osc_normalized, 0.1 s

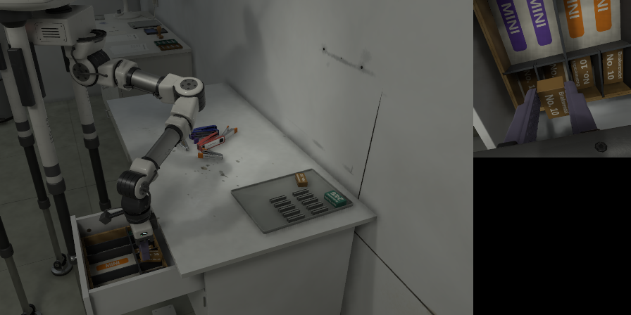R 497 -432 97, 2 0 -100, -48 88 0, 29. Base. Camera 843 -1331 942, -8 86 -50, 100 9 0

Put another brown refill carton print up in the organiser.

[-0.001, -0.001, -0.006, 0.000, 0.000, 0.000, 0.52, 0.000, 0.000, 0.000]
